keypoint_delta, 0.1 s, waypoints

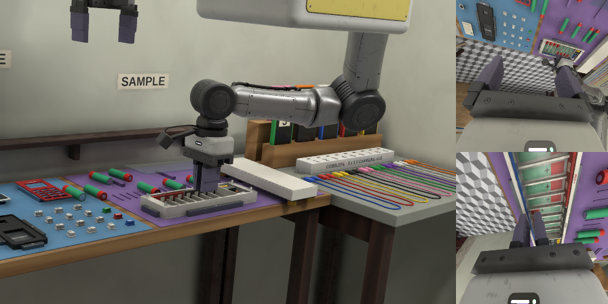R -14 352 1242, 0 100 0, -67 0 74, 12. L -224 73 1201, 0 100 0, 68 0 73, 94. Base. Camera 405, 2 22 98, 100 -9 0

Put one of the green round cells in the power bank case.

R487483603532500467467500538 L500500501 B500500500
